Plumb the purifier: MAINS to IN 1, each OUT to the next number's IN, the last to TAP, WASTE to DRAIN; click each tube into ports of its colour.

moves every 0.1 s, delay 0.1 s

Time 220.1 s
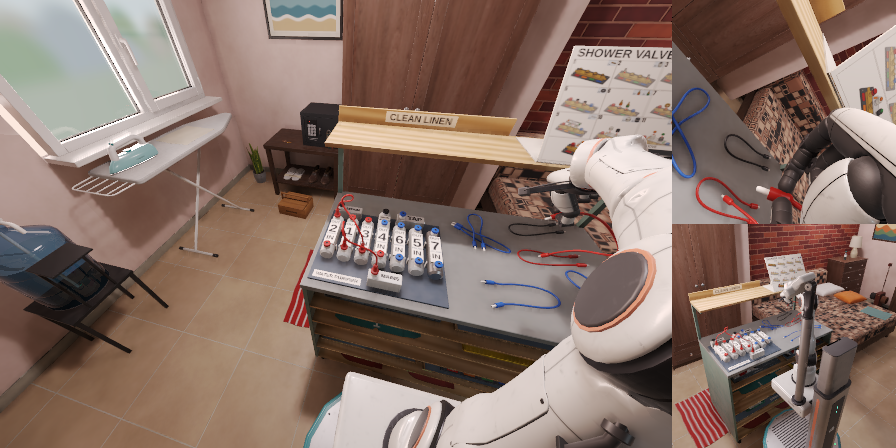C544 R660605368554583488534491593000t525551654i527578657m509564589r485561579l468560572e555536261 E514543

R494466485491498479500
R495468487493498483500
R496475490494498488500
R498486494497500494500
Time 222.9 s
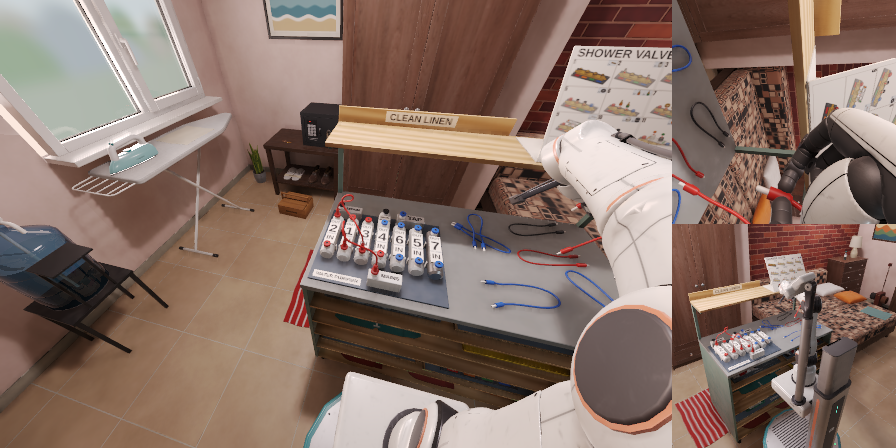C544 R659590361575564482529493595000t525551654i527578657m509564589r485561579l468560572e549536254 E514543

hold
hold
hold
R492499494500503499500
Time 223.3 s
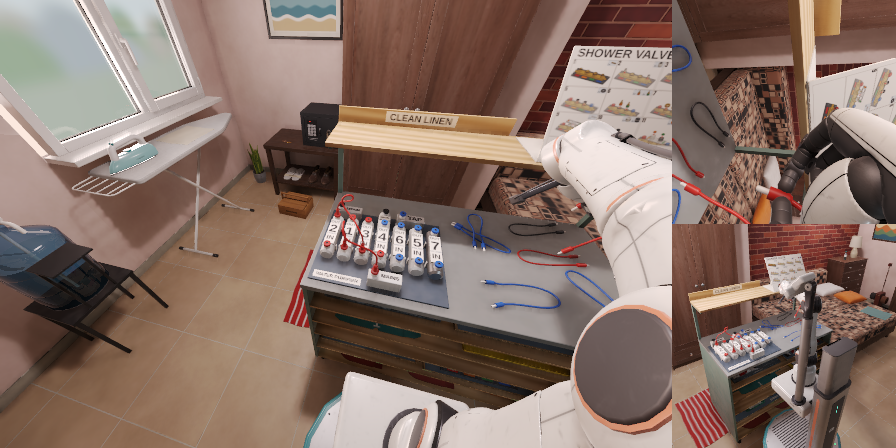C544 R659590361575564482529493595000t525551654i527578657m509564589r485561579l468560572e549536254 E514543

R485499487499506498500
R477499481499508497500
R472500476499510497500
R465501471498514497500
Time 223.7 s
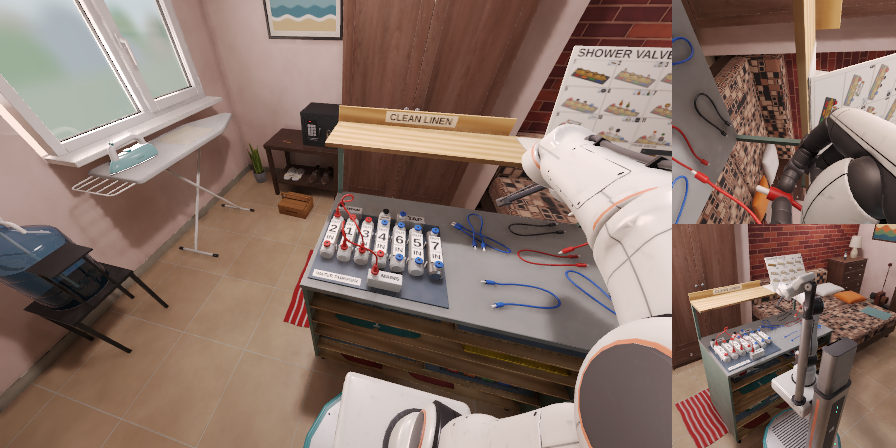C544 R650590354574561473539492592000t525551654i527578657m509564589r485561579l468560572e545536247 E514543

R461500467498517498500
R459500466498518499500t505526485i504477486
R458500465498519500500
R458501466498520501500
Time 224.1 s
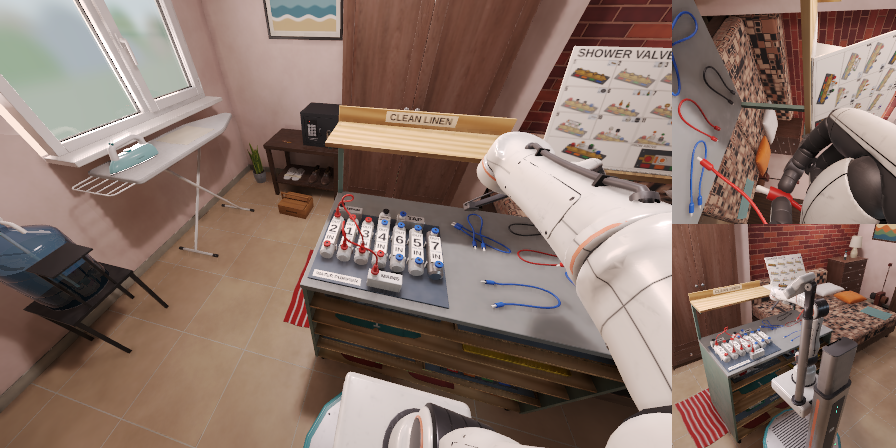C544 R633589338568559456560491580000t526551654i526578657m509564589r485561579l468560572e544536240 E514543

R459501467498521501500
R457502467498520501500
R456502468498518501500
R453501469498514501500
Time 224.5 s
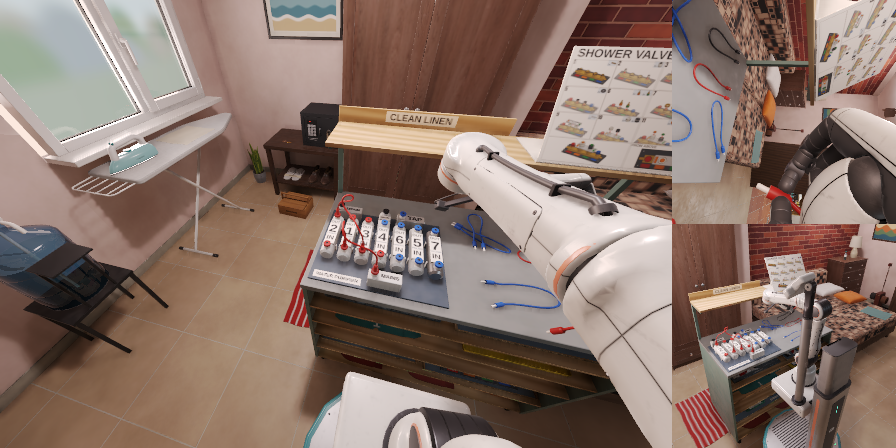C544 R614590324554559440578491562000t526551654i526578657m509564589r485561579l468560572e546537237 E514543

R451502470498511502500
R449502471498508502500
R448503474
R446503478498503502500
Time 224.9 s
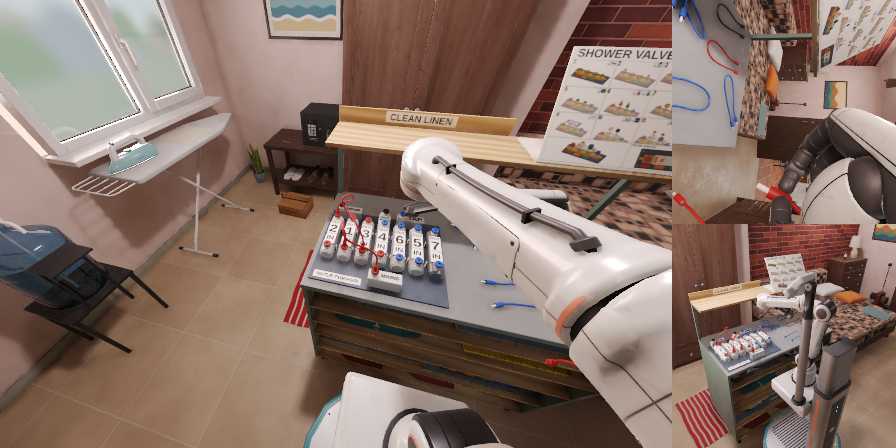C544 R592590311548559436583491554000t526551655i526578657m509564589r485561579l468560572e551538230 E514543

R445504481500502503500
R445504485503502506500
R444504487506501508500
R444504490509499509500
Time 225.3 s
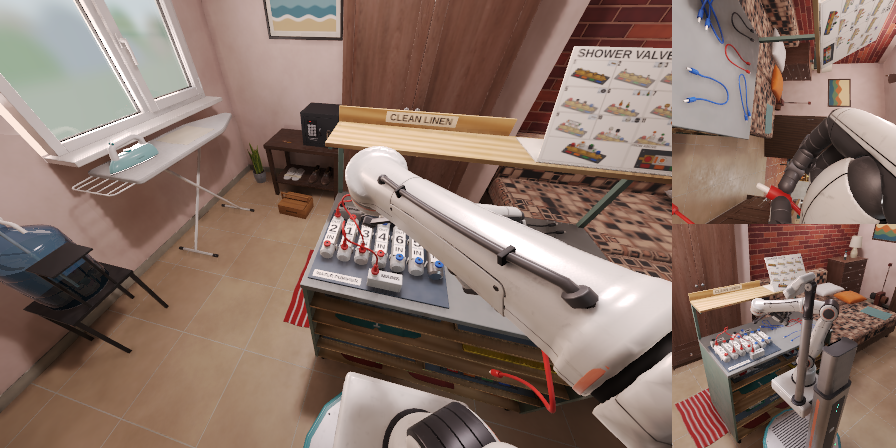C544 R568592305546566441584491554000t526551655i526578657m509564589r485561579l468560572e558539229 E514543

R444505493510497510500
R444505495508493510500
R443506497506489508500
R443509498504485506500
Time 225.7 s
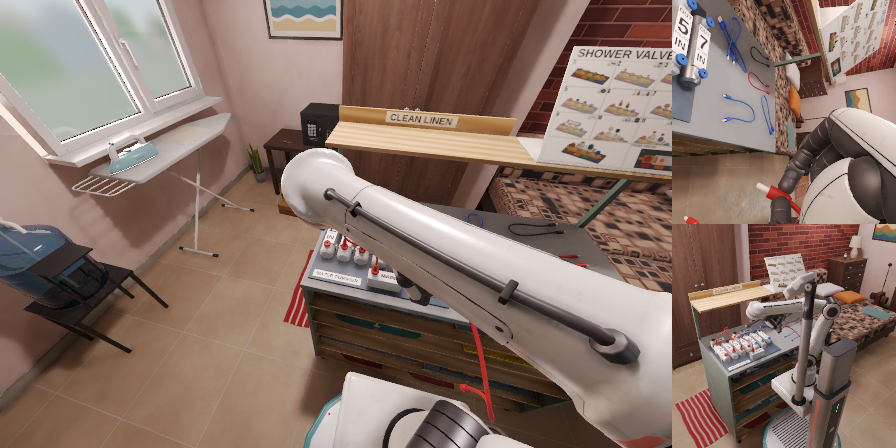C544 R544595304545578457577491563000t526551655i526578657m509564589r485561579l468560572e565539234 E514543

R445512498501483504500
R447514497499482503500
R447518497499482503500
R449524497499484502500
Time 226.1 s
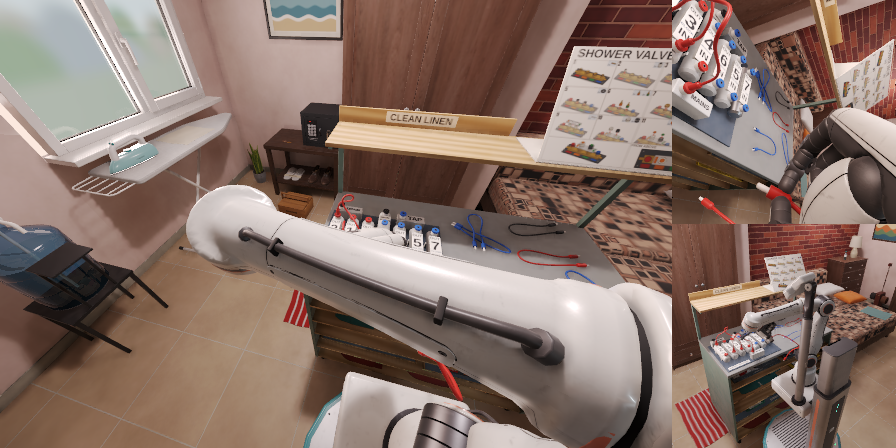C544 R524601304552579469560491579000t526551655i526578657m509564589r485561579l468560572e563537242 E514543

R450530497499487501500
R455537498498491500500
R460543498497493498500
R466549500496491494500
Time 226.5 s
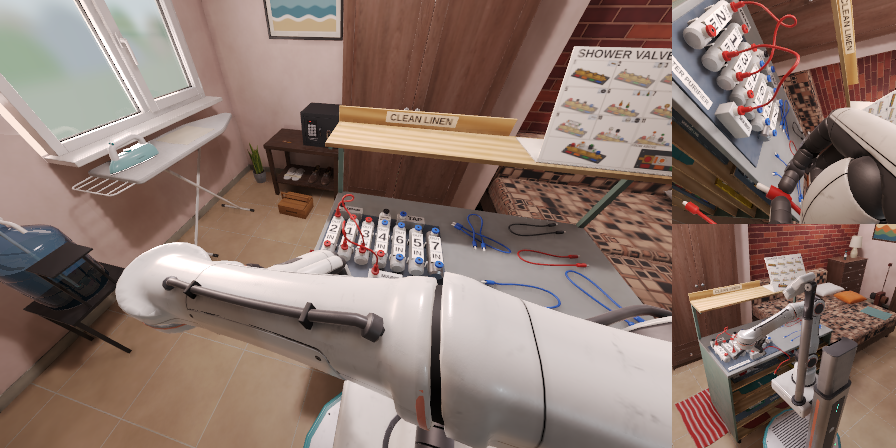C544 R502617303561576478544491590000t526551655i526578657m509564589r485561579l468560572e544536253 E514543

R471551504495489492500
R476548514496488492500
R480544525497487493500
R487534537498486495500
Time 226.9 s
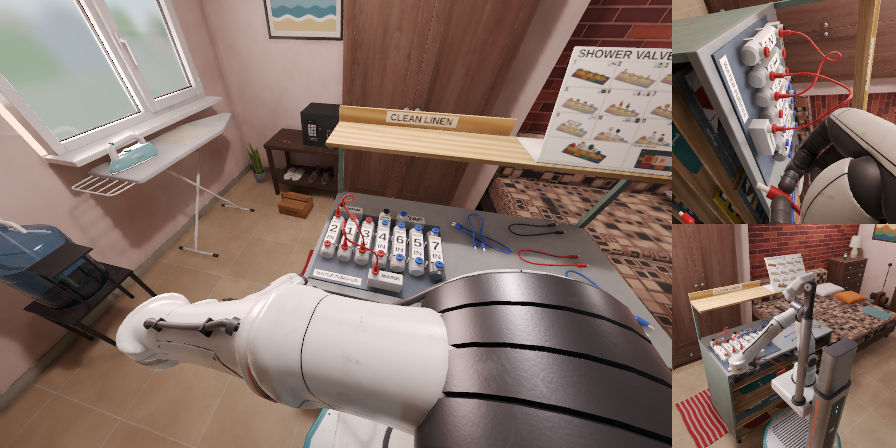C544 R491637310575565485526492596000t526551655i526578657m509564589r485561579l468560572e522540259 E514543

R494523546499484497500
R500512551500483499500
R503505553501481499500
R505500553501481499500
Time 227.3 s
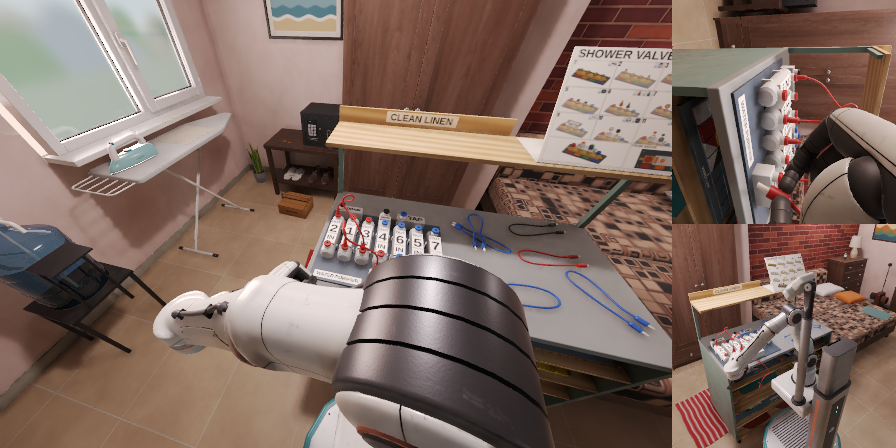C544 R490643328580560500506493600000t526551655i526578657m509564589r485561579l468560572e518542263 E514543

R506499553502480499500
R508498554502480499500
R509498553502481498500
R510498553502481498500t503526484
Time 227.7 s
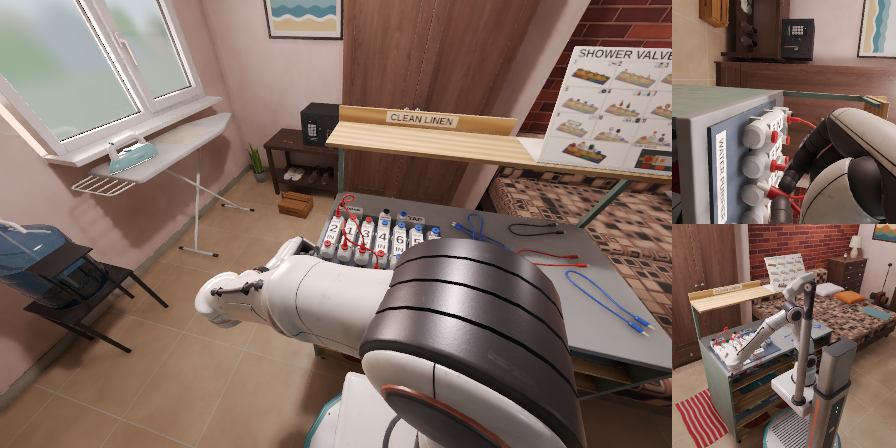C544 R493643356579557524476492597000t526551655i526578657m509564589r485561579l468560572e523540266 E514543

R511498552502481498500
R512497547501483499500
R512498541501484499500
R510498533502486499500
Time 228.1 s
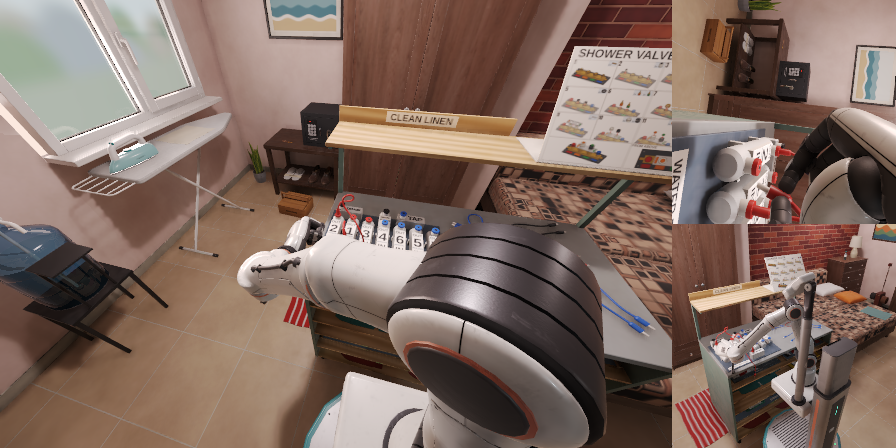C544 R497642377572554542454493588000t526551655i526578657m509564589r485561579l468560572e528539268 E514543

R508499526502488499500
R506500521501490499500
R506501516501492500500
R504500509501495500500
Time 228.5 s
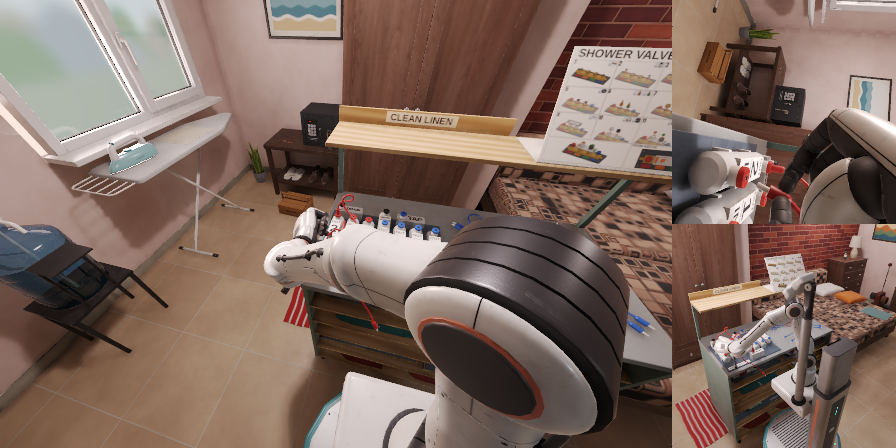C544 R499642387567553552442493581000t526551655i526578657m509564589r485561579l468560572e531539269 E514543

hold
R500499499500499500500t503525485i504479487
Rt502521488i503483490m500501499r500501499l501500499
Rt502518490i503485492
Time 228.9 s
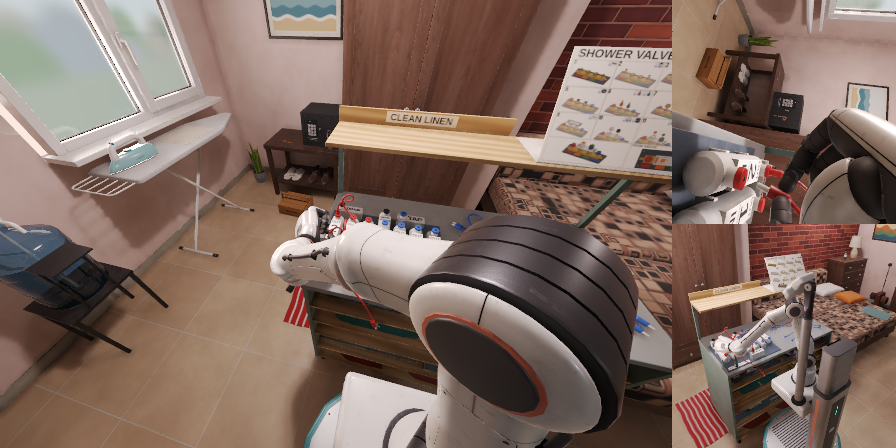C544 R499642388566553554440493580000t526551655i528578657m509564589r485561579l468560572e531539269 E514543

R500501501499500499500t501513492i501489494
R498503502497500498500t501513493
R496505503496500497500i498489494l500500501
R495505503496499497500i500490495m500499501
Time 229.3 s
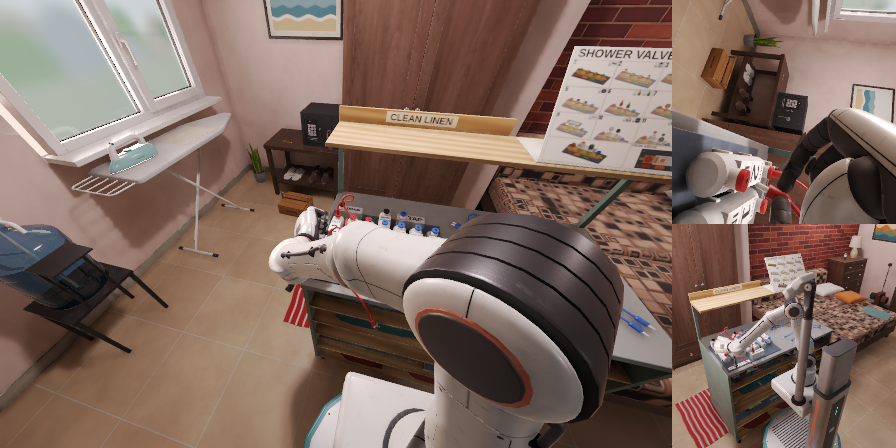C544 R498644389567553552440498580000t526551655i527578657m509565588r486562578l468560571e530540271 E514543

R496506502496499498500
R499505500498500499500
R501504499
R501504499
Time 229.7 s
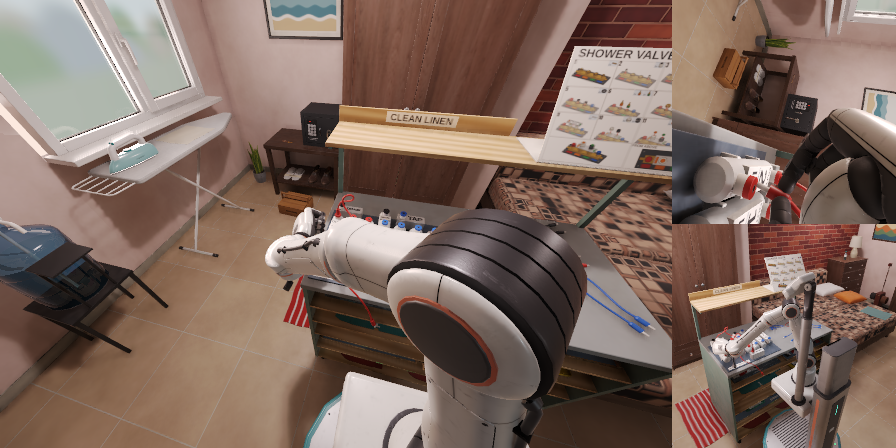C544 R497646389568553550440502580000t526551655i527578657m509564589r486562578l468560572e528540273 E514543

R500503499t502516491i502487493r500499501
R500502498t502518490i502485492
R500502497t503521488i503482490
R500502497t503523486i504480488
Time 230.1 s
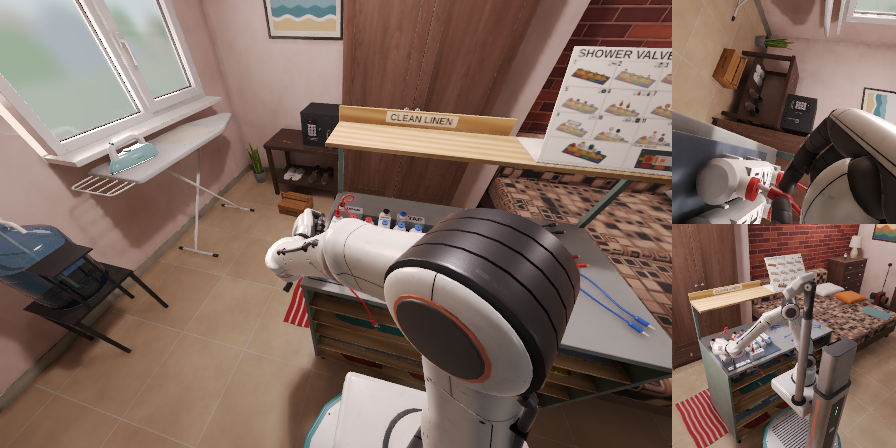C544 R496647389568553551440501580000t525551654i526578657m509564589r486561579l468560572e528541273 E514543

R500503497t504525485i505478487
R500503497t504526484i504477485
hold
Ri505477486
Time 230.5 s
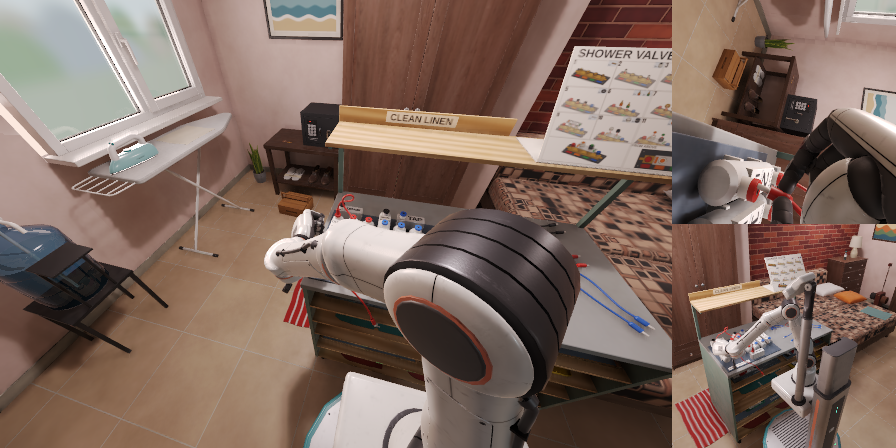C544 R496647388568553551440501580000t525552654i526578657m509564589r486561579l468560572e528541273 E514543

hold
hold
R503500500501500501500
R505498502502500501500
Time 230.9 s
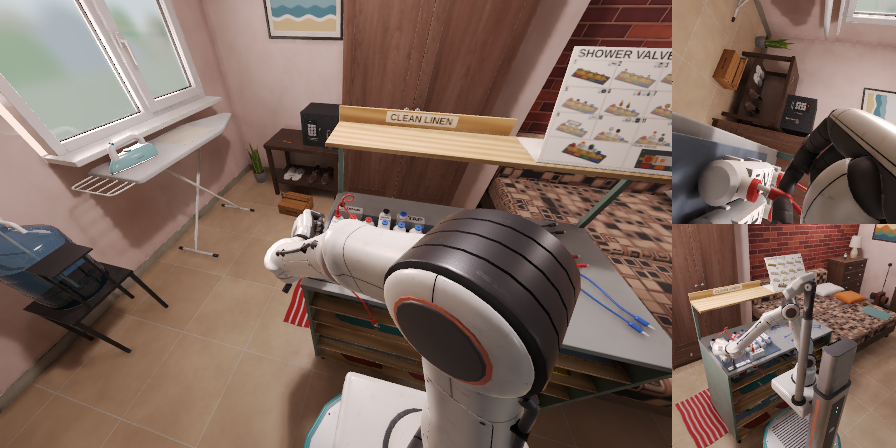C544 R496647388568553551440501580000t525551654i526578657m509564589r486561579l468560572e528541273 E514543

R506496503503500502500
R505495503503500502500
R504498502t504524486i504480488r500501499l501500500
R502503500t504526484i505477486
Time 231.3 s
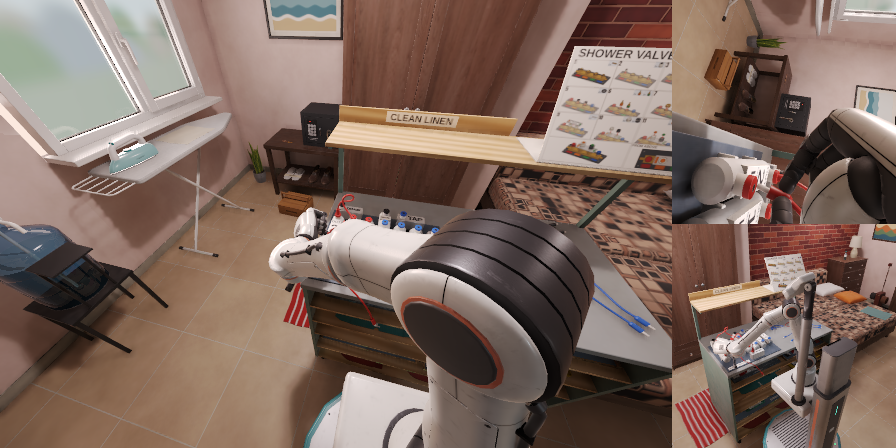C544 R498646390567553552440497580000t525551654i526578657m509564589r486561579l468560572e529540273 E514543

R501505499t504523487i504481489m500501499
R500504499t503519489i503484491m500501498r499501498l500501498
Rt503515492i502488494l500500499
R500504498t504518490i503485492r500500499l501500500
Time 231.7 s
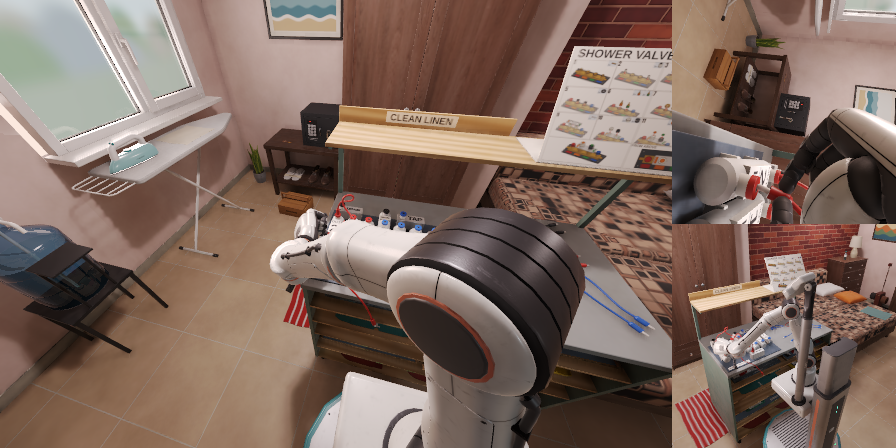C544 R498647390566553553440496580000t525551654i526578657m509565587r485562578l468561571e528541274 E514543

Rt504520489i503483490m500499501r500500501l501499501
R499504497t505523487i504480488
Rt505525485i504477485r500500501
R499501497t505526484i502476484m500500501
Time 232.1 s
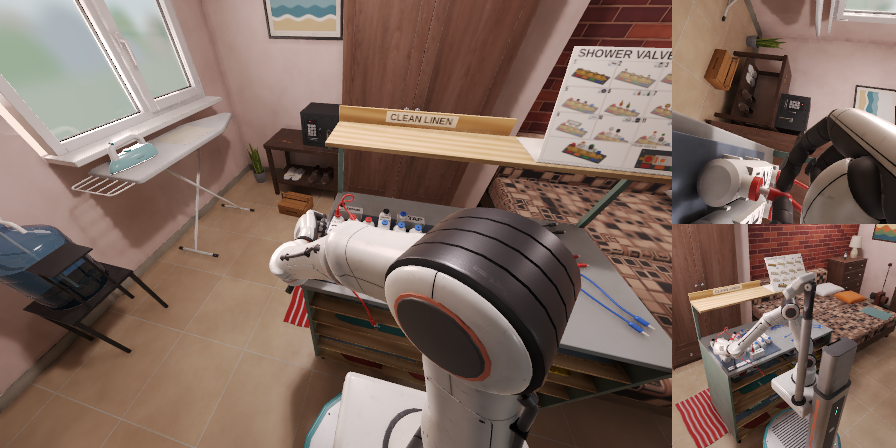C544 R497648389567553552440497580000t524552654i527578658m509564588r486562579l468560572e528541274 E514543

hold
Ri505477485
hold
hold
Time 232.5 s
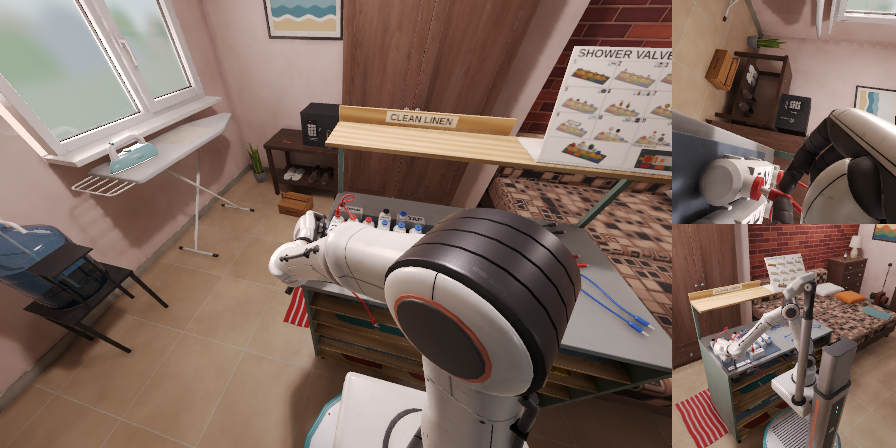C544 R497648389567553552440497580000t524551654i526578657m509564589r486562579l468560572e528541273 E514543

hold
R498502499t506525485i505478486
R497502498t505524486i504479487
R496503497
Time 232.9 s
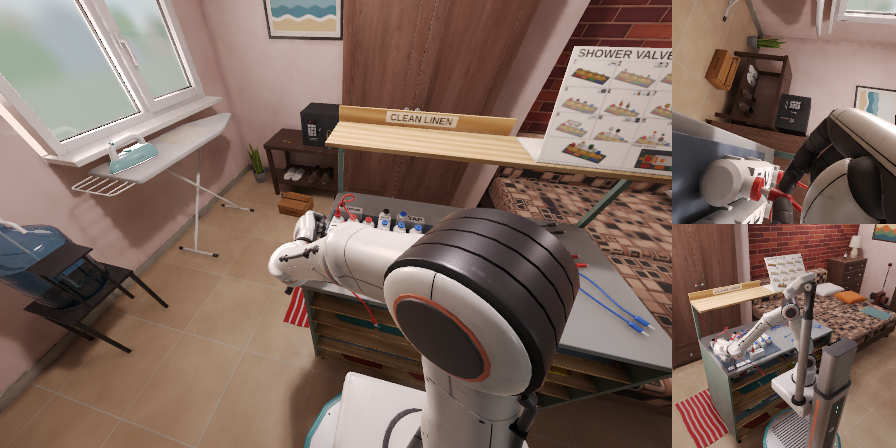C544 R497648389567553552440497580000t524551655i526578658m509564589r486562579l468560572e527541274 E514543

R496503497t505522487i504480488
R497503497
R497503497i503481488
R497502497
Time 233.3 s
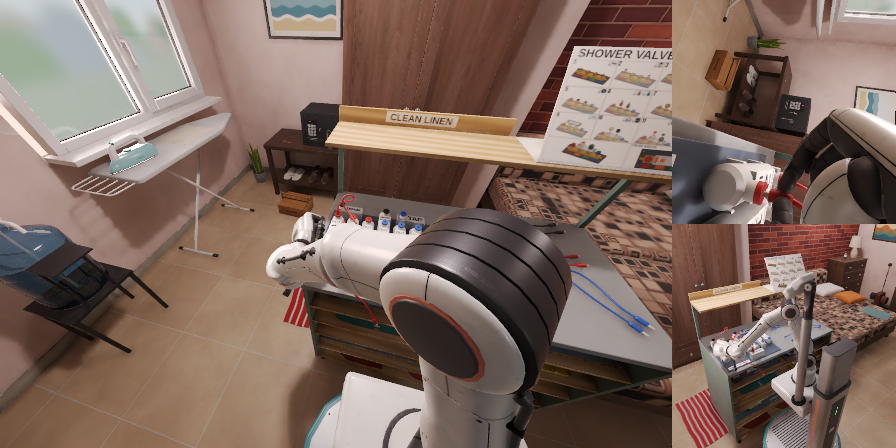C544 R495649388567553553440497580000t525551655i527579658m509564589r486562579l468560572e527541274 E514543

hold
R499501498
hold
Rt505521488i502480487
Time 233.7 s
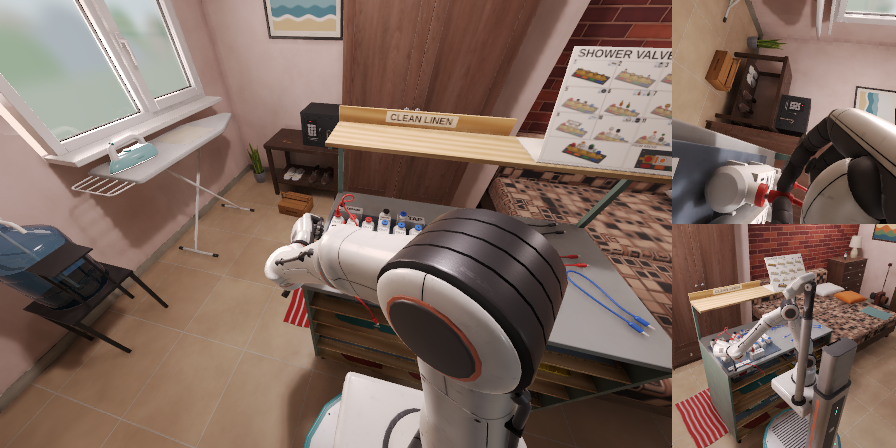C544 R495649387567553553440497580000t525551655i528579658m509564589r486562579l468560572e526541274 E514543

hold
Rt506524486i503478485l501500501
R501501499t507530481i505472480
R502502500t507531480i506471479
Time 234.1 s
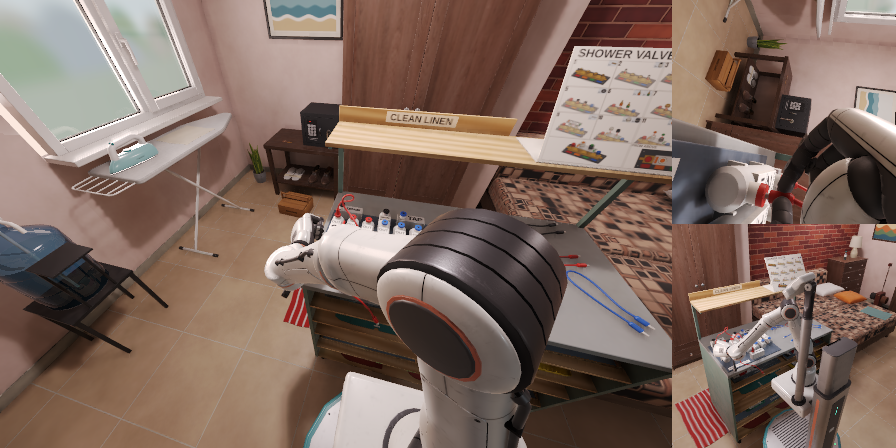C544 R495649387567553553440497580000t525551655i526579658m509564589r486562579l468560572e526541274 E514543

R502504500t507533479i507470479
R501505500
R501506499
R500507499
